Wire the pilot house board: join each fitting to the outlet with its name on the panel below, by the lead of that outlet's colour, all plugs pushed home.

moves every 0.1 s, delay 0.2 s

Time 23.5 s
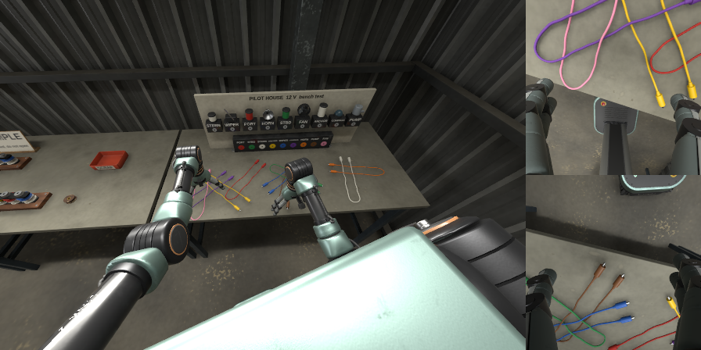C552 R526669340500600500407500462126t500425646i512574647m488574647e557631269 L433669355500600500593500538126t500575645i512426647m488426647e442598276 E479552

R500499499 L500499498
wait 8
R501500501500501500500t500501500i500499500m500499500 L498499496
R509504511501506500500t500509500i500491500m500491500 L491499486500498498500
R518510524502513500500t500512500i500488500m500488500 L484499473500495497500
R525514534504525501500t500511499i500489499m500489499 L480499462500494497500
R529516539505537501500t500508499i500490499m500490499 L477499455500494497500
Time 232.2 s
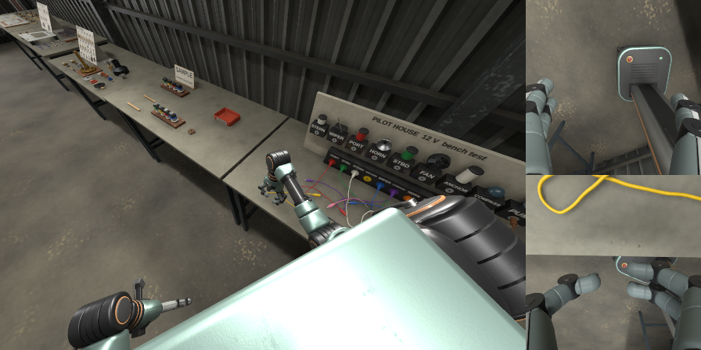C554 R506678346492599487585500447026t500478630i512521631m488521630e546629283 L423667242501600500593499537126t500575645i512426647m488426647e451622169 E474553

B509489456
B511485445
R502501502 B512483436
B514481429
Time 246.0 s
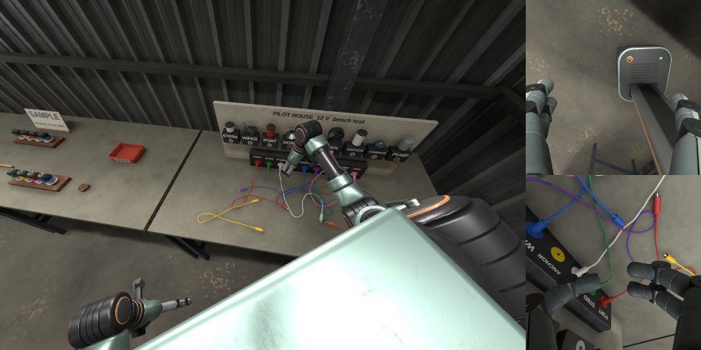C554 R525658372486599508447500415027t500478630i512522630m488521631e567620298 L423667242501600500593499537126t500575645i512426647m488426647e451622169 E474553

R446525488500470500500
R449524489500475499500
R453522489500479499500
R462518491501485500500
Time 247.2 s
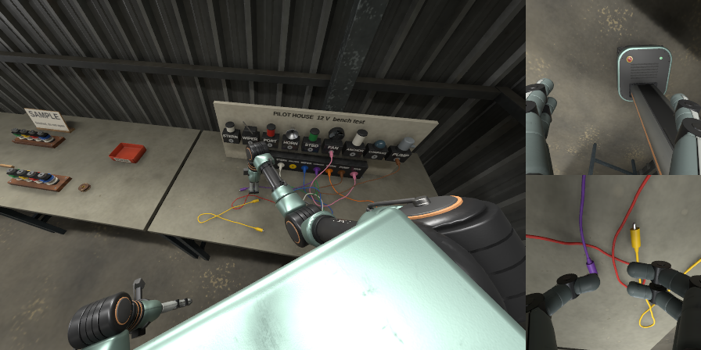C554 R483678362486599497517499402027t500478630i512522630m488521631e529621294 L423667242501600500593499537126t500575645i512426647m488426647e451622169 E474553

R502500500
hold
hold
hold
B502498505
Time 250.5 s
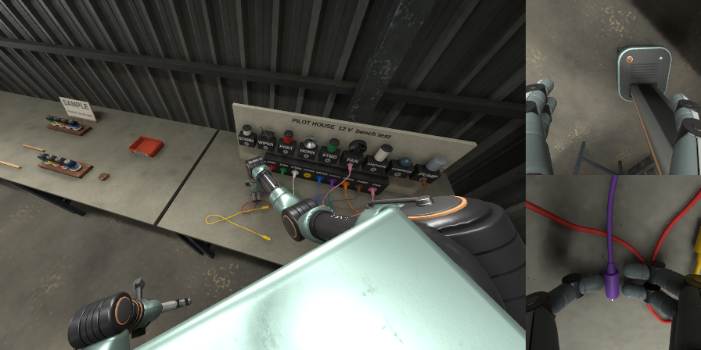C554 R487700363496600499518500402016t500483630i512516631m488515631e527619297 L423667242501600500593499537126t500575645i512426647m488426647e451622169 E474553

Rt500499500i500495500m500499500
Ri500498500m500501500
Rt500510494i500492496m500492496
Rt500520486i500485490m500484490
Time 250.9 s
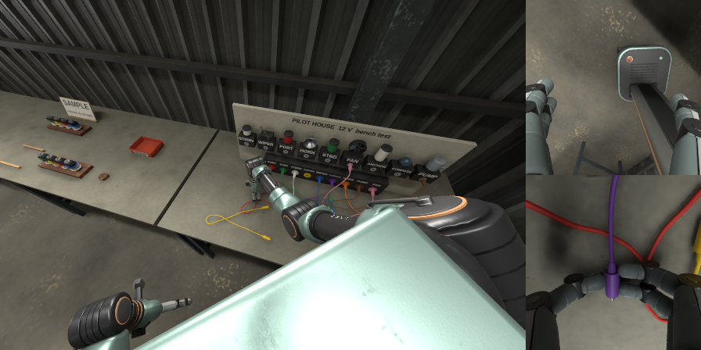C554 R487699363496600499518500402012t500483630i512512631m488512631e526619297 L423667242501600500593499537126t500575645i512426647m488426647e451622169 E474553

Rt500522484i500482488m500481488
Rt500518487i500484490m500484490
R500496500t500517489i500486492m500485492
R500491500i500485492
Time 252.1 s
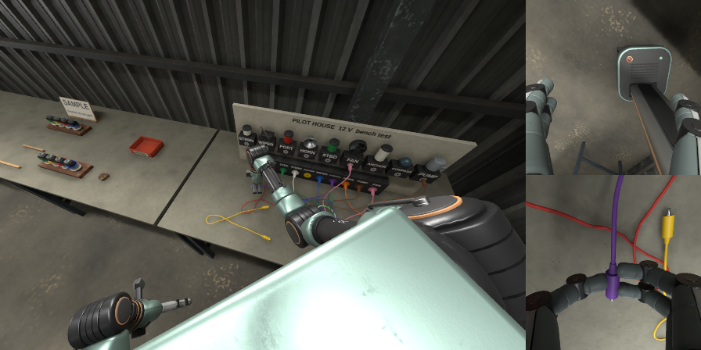C554 R491680364495600500508501400007t500487629i512511630m488510630e529622293 L423667242501600500593499537126t500575645i512426647m488426647e452622169 E474553

R556473505500539502500
R554475505500540502500
R552476505500541501500t500523481
R551476505500541501500
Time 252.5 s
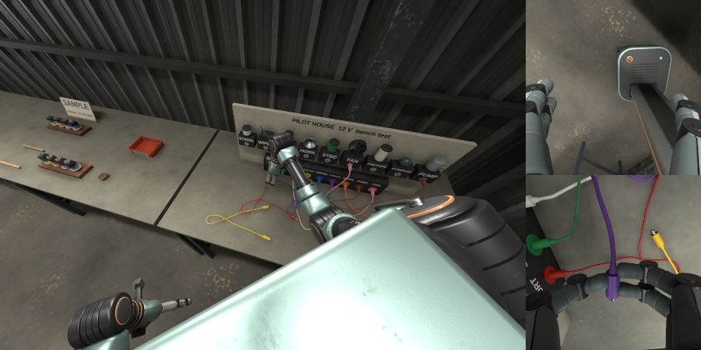C554 R512666366493600504456501410007t500487629i512511630m488511631e547625294 L423667242501600500593499537126t500575645i512426647m488426647e451622169 E474553

R552475505501540501500
R554474504501539501500
R553474504501536501500
R549476504501530501500
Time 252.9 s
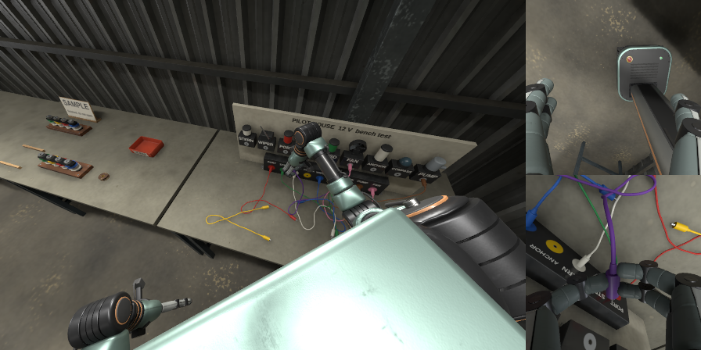C554 R534656369495599509413500450007t500487629i512511630m488511631e571620296 L423667242501600500593499537126t500575645i512426647m488426647e451622169 E474553

R540480503501522500500
R529485502501514500500t500522482i500481487m500479486
R515491500500507500500t500519486i500483489m500482489
Rt500517488i500485491m500484490
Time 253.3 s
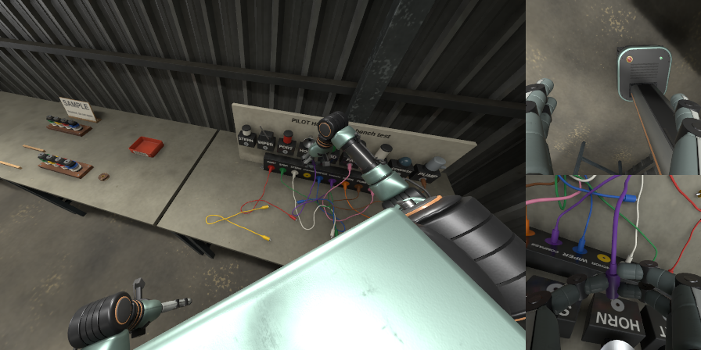C554 R553647371498599512401500487007t500487629i512511630m488511631e594606299 L423667242501600500593499537126t500575645i512426647m488426647e450622169 E474553

hold
hold
R500499499
hold
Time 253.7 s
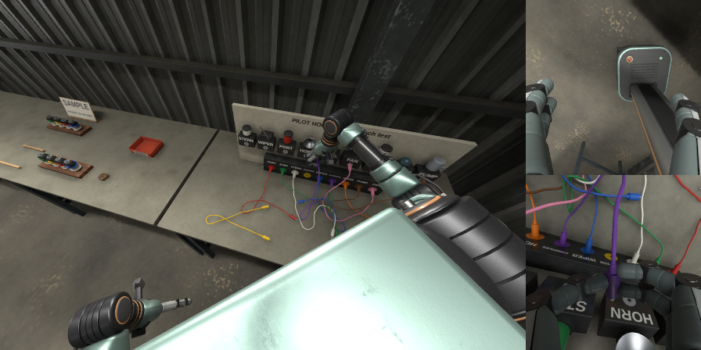C554 R556645372499599512400500491007t500487629i512511631m488511631e599602299 L423667242501600500593499537126t500575645i512426647m488426647e451622169 E474553

hold
hold
hold
hold
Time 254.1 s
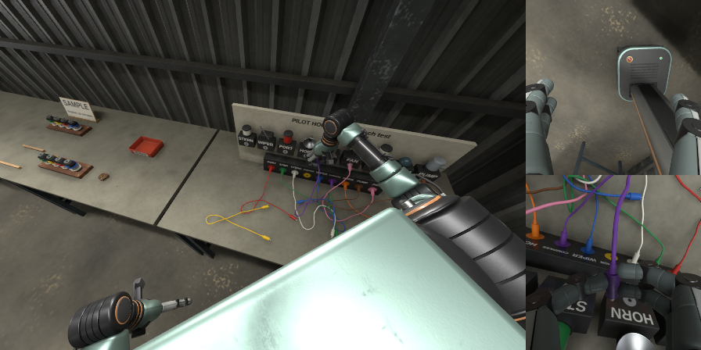C554 R556646372499599512400500491007t500487629i512511631m488511631e598602299 L423667242501600500593499537126t500575645i512426647m488426647e451622169 E474553

hold
hold
hold
hold
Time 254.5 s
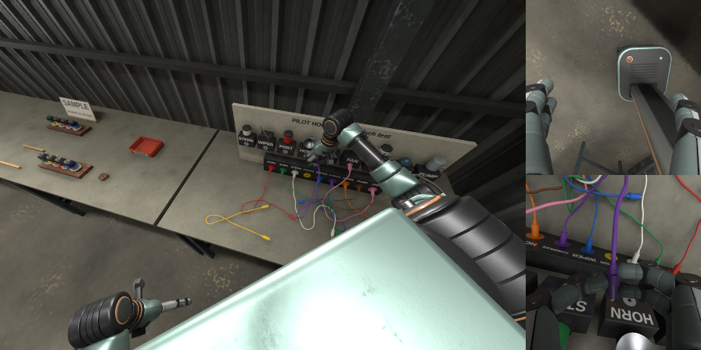C554 R556646372499599512400500491007t500487629i512511631m488511631e598602299 L423667242501600500593499537126t500575645i512426647m488426647e451622169 E474553

hold
hold
hold
hold
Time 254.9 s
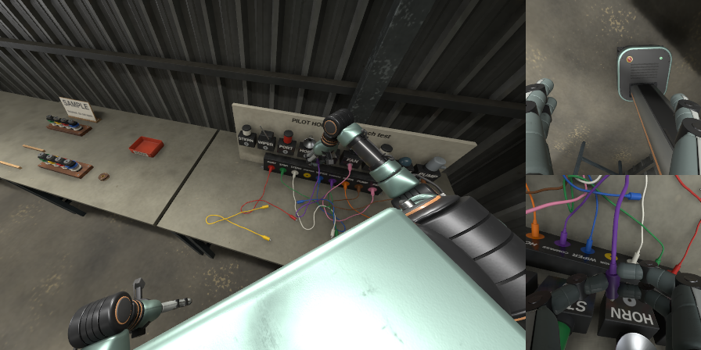C554 R556646372499599512400500491007t500487629i512511631m488511631e598602299 L423667242501600500593499537126t500575645i512426647m488426647e451622169 E474553

B499499499
B495492493
B487480483
B478468473
B471459466
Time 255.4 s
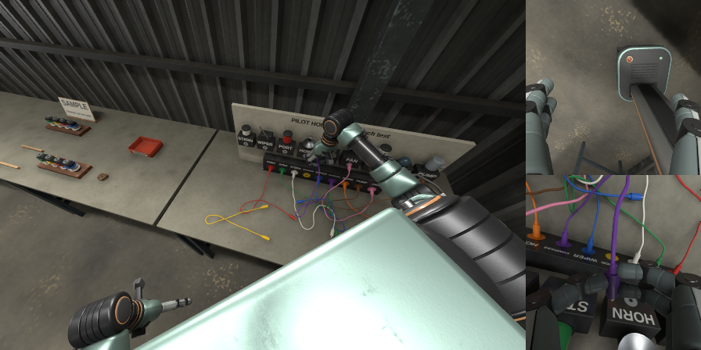C554 R556645372499599512400500491007t500487629i512511631m488511631e600602299 L424667242502600500593498537126t500575645i512426647m488426647e452622169 E474553

B467454461
B464450458
B465452459
B468456461
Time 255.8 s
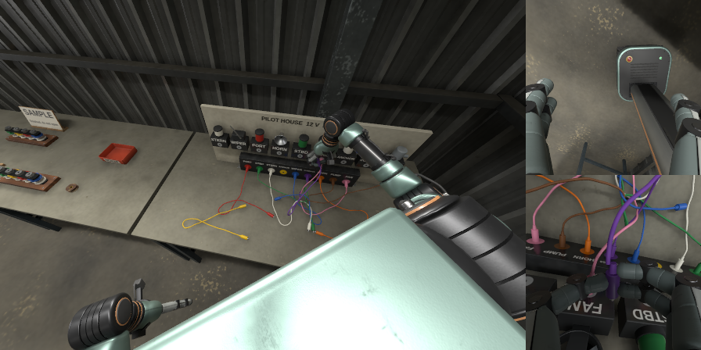C554 R557645371499599512400500491007t500487629i512511631m488511631e600601298 L424667242502600500593498537126t500575645i512426647m488426647e452622168 E474553

B474464468
B482474477
B489485486
hold
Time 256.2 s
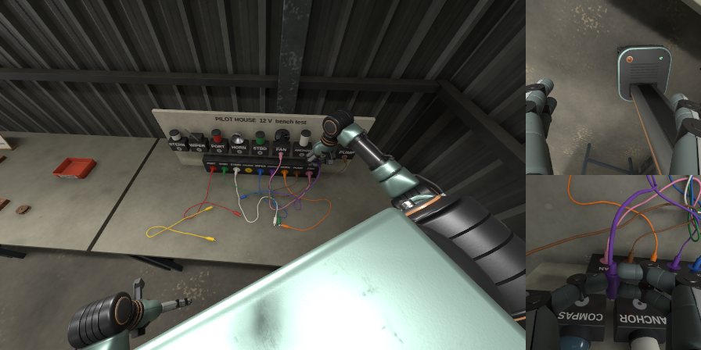C554 R555646372498599512400499491007t500487629i512511631m488511631e596602299 L422667242501600500593499537126t500575645i512426647m488426647e448622169 E474553

hold
hold
hold
hold
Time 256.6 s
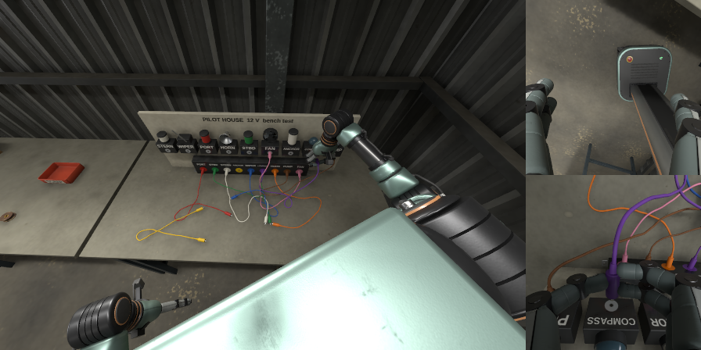C554 R555645372498599512400500491007t500487629i512511631m488511631e597602299 L422667242501600500593499537126t500575645i512426647m488426647e449622169 E474553

hold
hold
hold
hold
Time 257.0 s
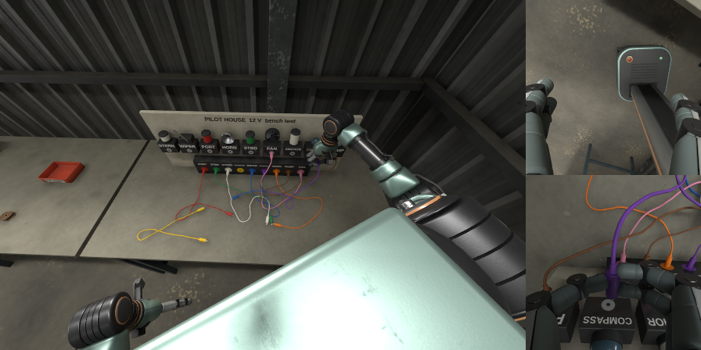C554 R556646372499599512400500491007t500487629i512511631m488511631e598602299 L423667242501600500593499537126t500575645i512426647m488426647e451622169 E474553

hold
hold
hold
hold
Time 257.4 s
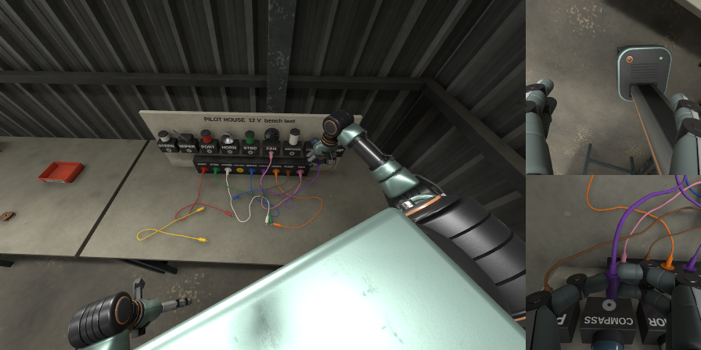C554 R556646372499599512400500491007t500487629i512511631m488511631e599602299 L423667242501600500593499537126t500575645i512426647m488426647e451622169 E474553

hold
hold
hold
hold
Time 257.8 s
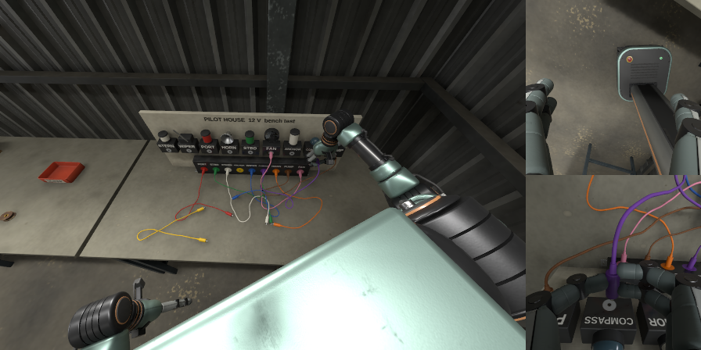C554 R556646372499599512400500491007t500487629i512511631m488511631e598602299 L423667242501600500593499537126t500575645i512426647m488426647e451622169 E474553

hold
hold
hold
hold
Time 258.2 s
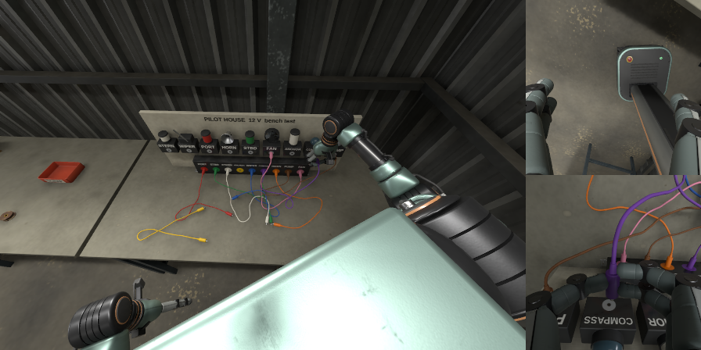C554 R556646372499599512400500491007t500487629i512511631m488511631e598602299 L423667242501600500593499537126t500575645i512426647m488426647e451622169 E474553

hold
hold
R500500500
R499505505
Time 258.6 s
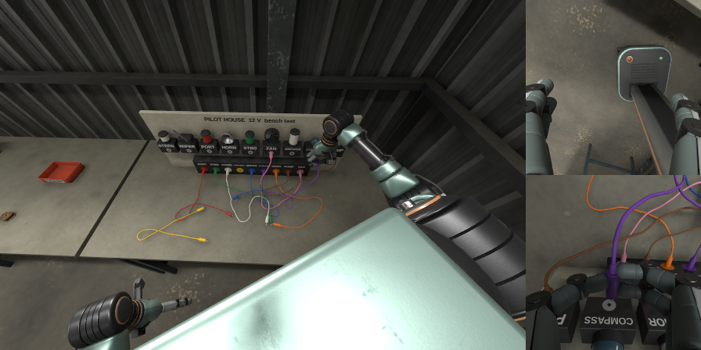C554 R556646372499599512400500491007t500487629i512511631m488511631e598602299 L423667242501600500593499537126t500575645i512426647m488426647e451622169 E474553

R498511511500501500500
R499515513499502500500
R501515514
R502514513499501500500
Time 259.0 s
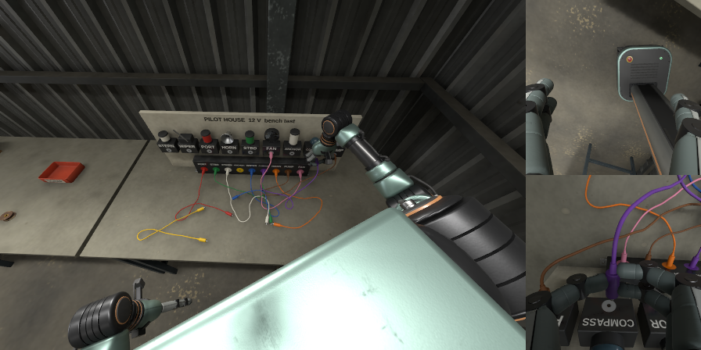C554 R555648374499599512400500491007t500487629i512511631m488511631e595605300 L423667242501600500593499537126t500575645i512426647m488426647e451622169 E474553

R502513513500502500500
R502508511
R501502510
R500499509
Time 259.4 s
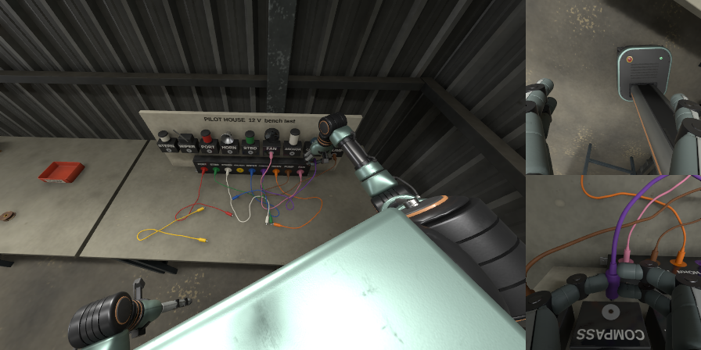C554 R556655380499600510400499494007t500487629i512511631m488511631e587608302 L423667242501600500593499537126t500575645i512426647m488426647e451622169 E474553

R500499508
R500498508
R500498507
R500498507
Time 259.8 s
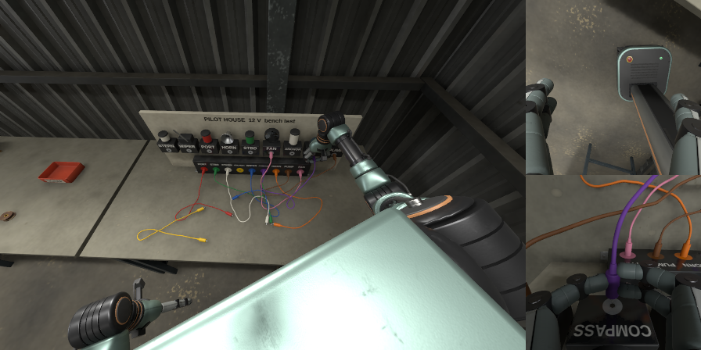C554 R556656385499599510400499494007t500487629i512511631m488511631e584609305 L423667242501600500593499537126t500575645i512426647m488426647e451622169 E474553

R500498507
R501498509t500518487i500484490m500483490
R501497511t500520485i500482488m500481488
R501497512t500522482i500480486m500479486
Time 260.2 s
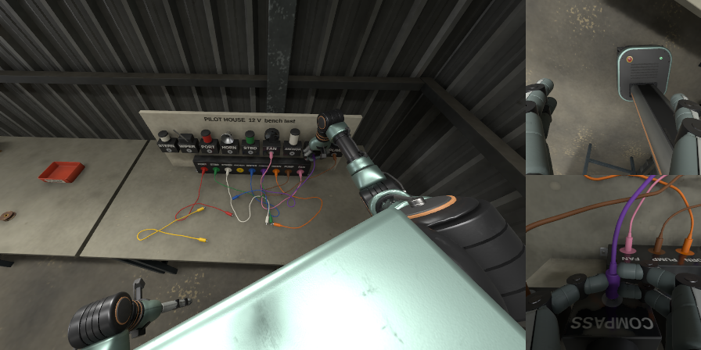C554 R556656388499600510400500494007t500487629i512511631m488511631e581608308 L423667242501600500593499537126t500575645i512426647m488426647e451622169 E474553

R501497512t500523481i500479485m500478485
R501498509
Ri500480486
R501498505
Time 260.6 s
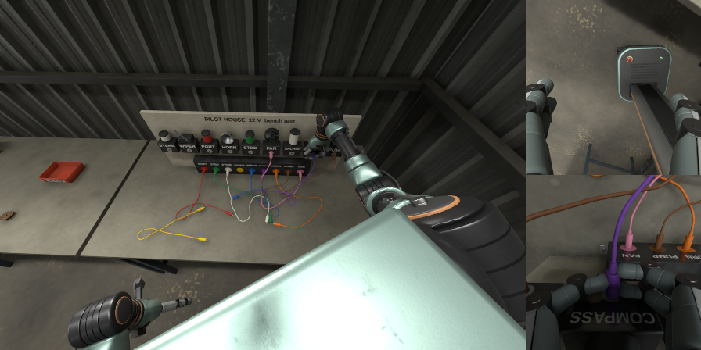C554 R556656391499600509400499494007t500487629i512511630m488511631e579608310 L423667243501600501593499537126t500575645i512426647m488426647e451622170 E474553

R501498501
R501499499
R500499498
R500499497
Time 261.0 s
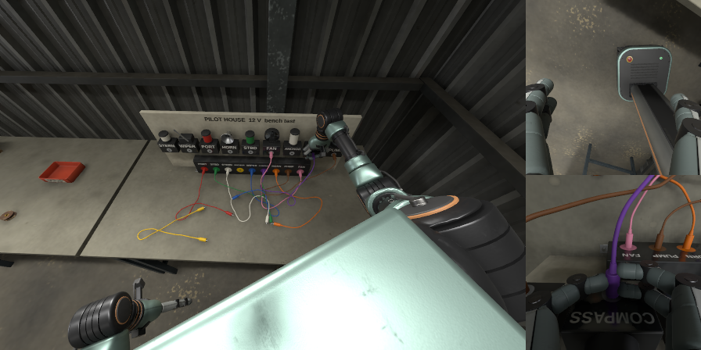C554 R556656390499599510400500494007t500487629i512511630m488511631e580608309 L423667243501600500593499537126t500575645i512426647m488426647e451622170 E474553

hold
Rt500521483i500482488m500481487
Rt500518487i500485491m500483490
Rt500513491i500488493m500488493
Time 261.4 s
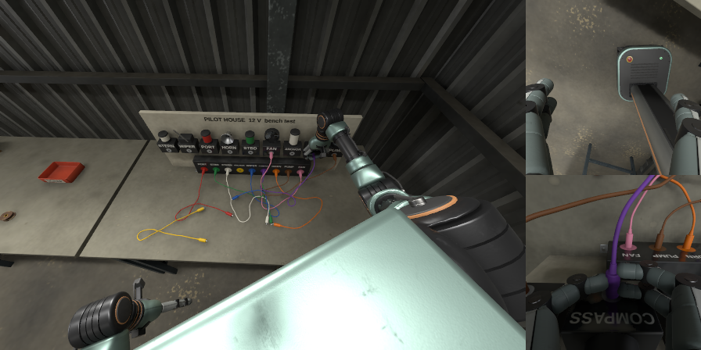C554 R556656389499599510400500494007t500487629i512511630m488511631e581608308 L423667242501600500593499537126t500575645i512426647m488426647e451622169 E474553

Rt500505497i500496498m500495498
Rt500499500i500501500m500501500
Rt500498500i500502500m500502500
Rt500497500i500503500m500503500
Rt500496500i500504500m500504500
R500499499t500492500i500508500m500510500
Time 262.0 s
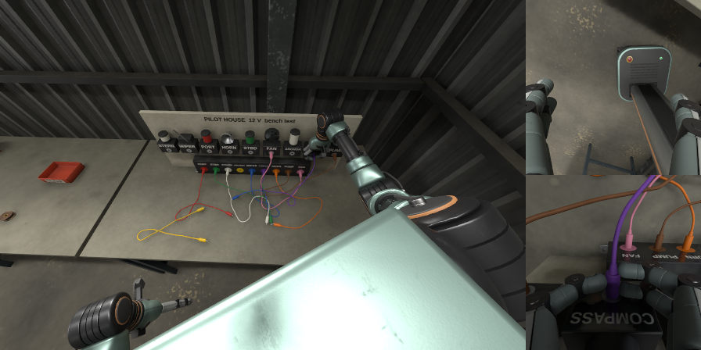C554 R557656389499599510400500494011t500485629i512513631m488513631e581608308 L423667242501600500593499537126t500575645i512426647m488426647e451622169 E474553

Rt500494500m500509499
Rt500497500m500505500
Rm500501500
R500496498
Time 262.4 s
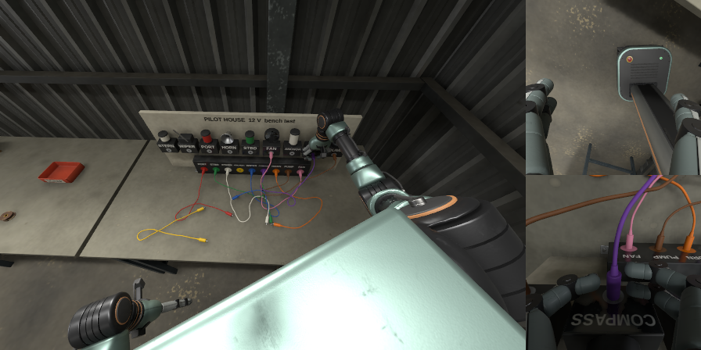C554 R557656389499599510400500494026t500478629i512520631m488521631e581608308 L423667242501600500593499537126t500575645i512426647m488426647e451622169 E474553

R500486491
R499476482500502500500
R496474468500511500500
R492480457500521500500
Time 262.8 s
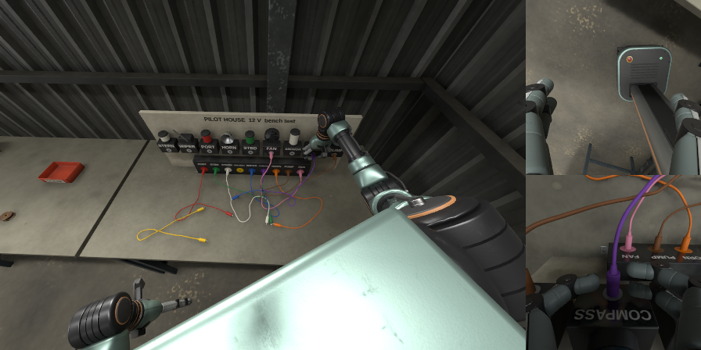C554 R557652387499599510400500495027t500478629i512521631m488522631e582608307 L423667242501600500593499537126t500575645i512426647m488426647e451622169 E474553

R487491452500529500500
R483502453500534500500
R482513456500537500500
R482520459500539500500
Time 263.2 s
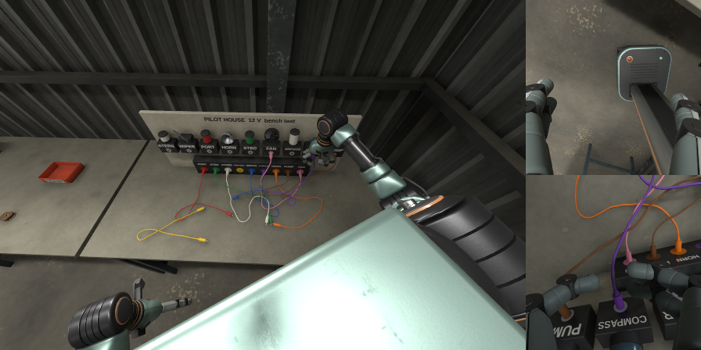C554 R553646369503599511404500528027t500478629i512521631m488522631e592607300 L423667242501600500593499537126t500575645i512426647m488426647e451622169 E474553

R484522462500540500500
R485521463500540499500
R485521463501540500500
R485521464501540500500
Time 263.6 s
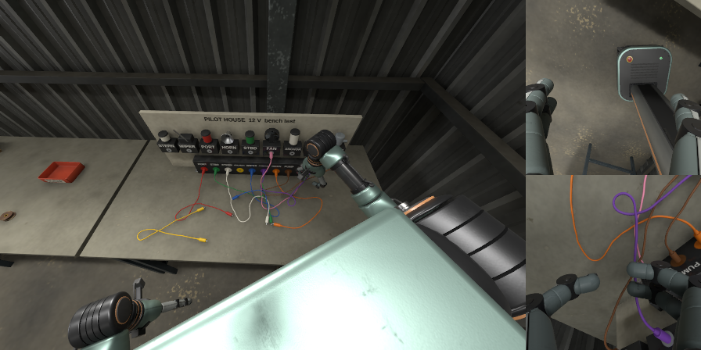C554 R546655352509599508435500576027t500478629i512521631m488522631e589616288 L423667242501600500593499537126t500575645i512426647m488426647e451622169 E474553

R486522463501540501500
R485522462502540501500
R484524460501541500500
R484524460499540499500
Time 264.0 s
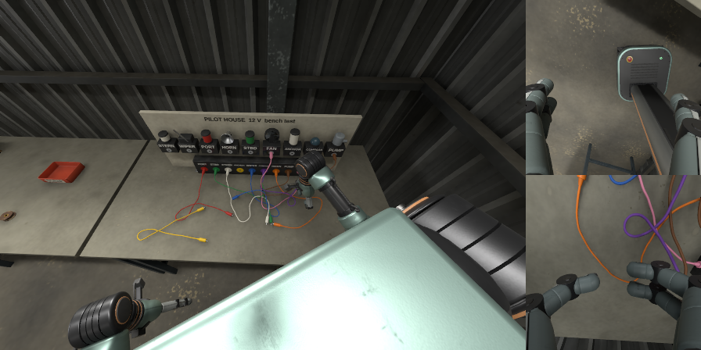C554 R540665336512599503489498599027t500478629i512521631m488522631e579625274 L423667242501600500593499537126t500575645i512426647m488426647e451622169 E474553

R484525459498537499500
R484524460497532499500
R486521465498524499500
R490515475499516499500
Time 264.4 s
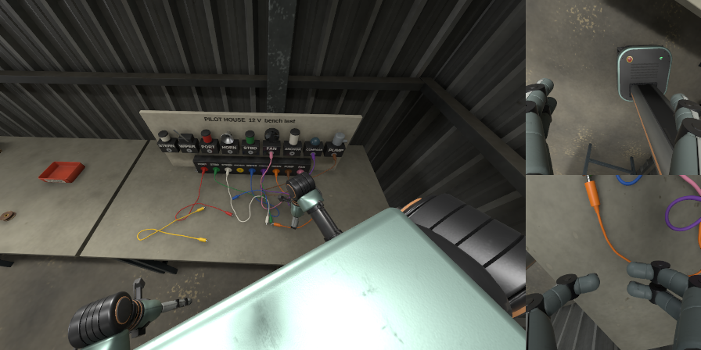C554 R533675319512599495544499590027t500478629i512521631m488522631e567630256 L423667242501600500593499537126t500575645i512426647m488426647e451622170 E474553

R495507487500508500500
R499502495
hold
hold
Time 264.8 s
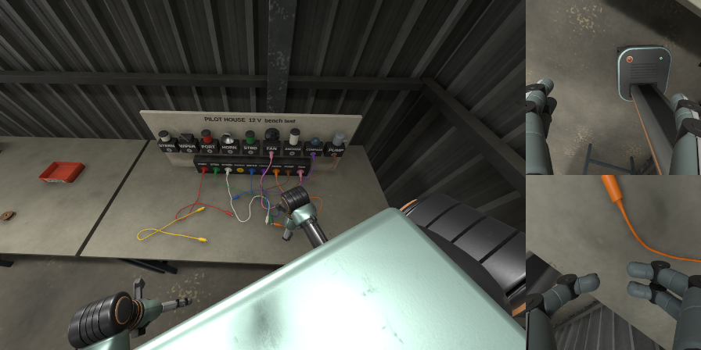C554 R530681310512599491562500579027t500478629i512521631m488521631e559630245 L423667243501600500593499537126t500575645i512426647m488426647e451622170 E474553

hold
hold
R500499500 B501502503
B505508514
B511518529
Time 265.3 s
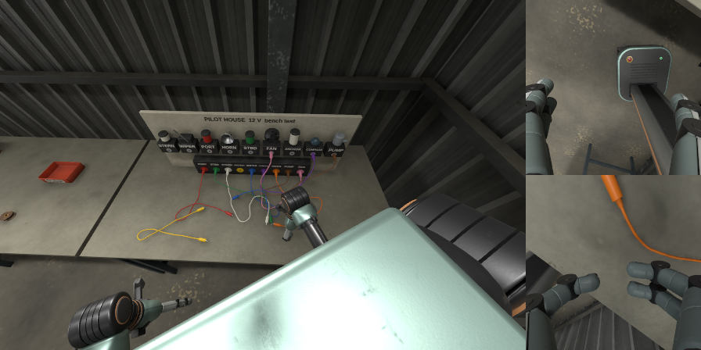C554 R530681310512599491561500579027t500478629i512521631m488522631e559630245 L423667242501600500593499537126t500575645i512426647m488426647e451622170 E474553

B516528544
B520536555
B523541564
B524544570
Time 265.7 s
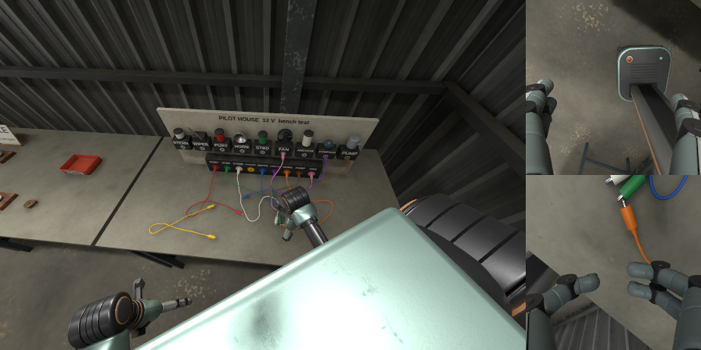C554 R528681310511599491561500579027t500478629i512521631m488522631e556630245 L422667242501600500593499537126t500575645i512426647m488426647e448622169 E474553

B524545572
B524544570
B523541567
B519535556
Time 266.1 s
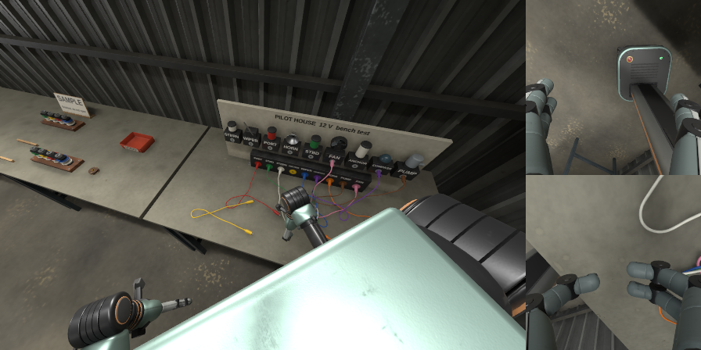C554 R530681310512599491561500579027t500478629i512521631m488522631e560630244 L424667242502600500593498537126t500575645i512426647m488426647e452622169 E474553

B516529546
B511520532
B505509516
hold
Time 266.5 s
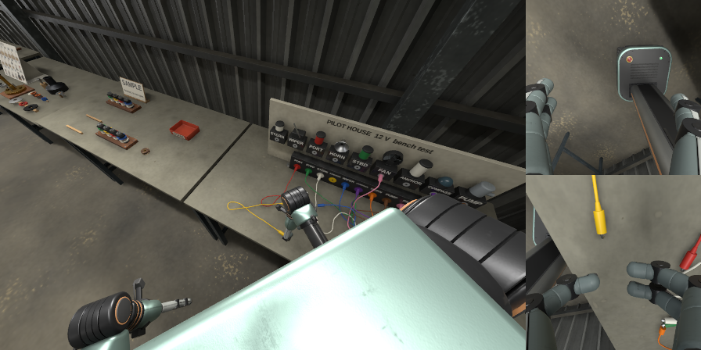C554 R530681310512599491561500579027t500478629i512521631m488521631e560630244 L424668242502600500593498537126t500575645i512426647m488426647e453622169 E474553

hold
hold
hold
hold
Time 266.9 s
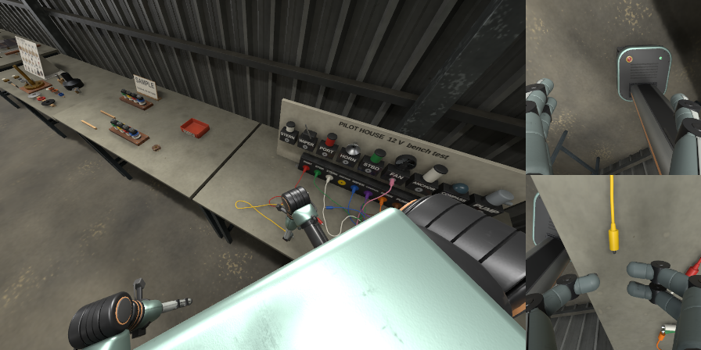C554 R530681310512599491561500579027t500478629i512521631m488521631e559630245 L424667242501600500593498537126t500575645i512426647m488426647e452622170 E474553

hold
hold
hold
R501501500
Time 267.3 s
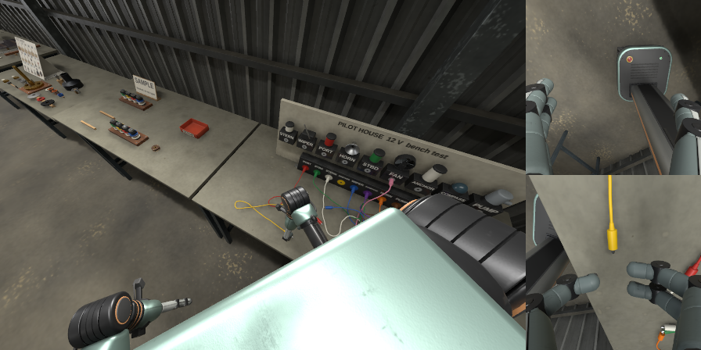C554 R530681310512599491561500579027t500478629i512521631m488521631e559630245 L423667242501600500593499537126t500575645i512426647m488426647e452622169 E474553

R498510502501500501500
R494520505501500502500
R492529507501500502500
R492534508502500502500
